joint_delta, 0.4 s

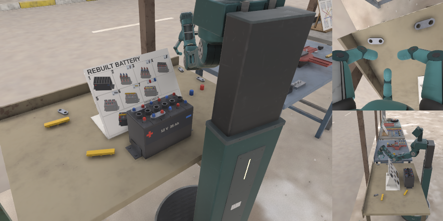R joints 19 55 75 -11 -89 -167, 641 -211 129, 3 -1 -100, -82 57 -4, 45, tips 0 -31 137, 26 15 137, -27 15 137. Torso joints 587. Base. Camera -541 483 664, 74 -35 -57, -43 -90 1

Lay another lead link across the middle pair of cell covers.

R495536327496627523502t500500500i501501500m500500500 B500500500
